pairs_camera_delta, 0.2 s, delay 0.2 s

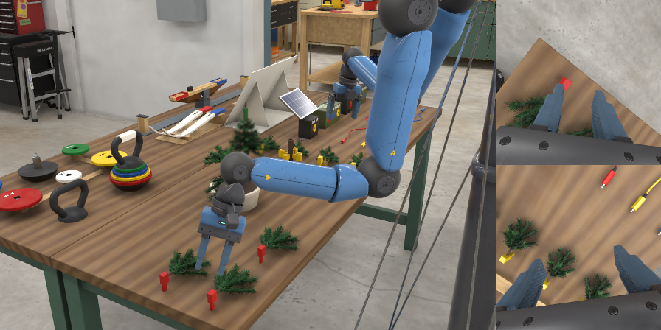R 355 -188 1987, -10 89 45, 96 -3 27, 94. L -82 222 1154, -27 95 14, -96 -27 -4, 40. Base. Camera 763, -1 -92 -39

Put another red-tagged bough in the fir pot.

R: position x=+0 y=+0 z=+0 | L: position x=-5 y=+31 z=-4 rotation rx=-11.3 ry=+24.1 rz=-1.7 | base forward=+0 left=+0 turn_left=+0.0
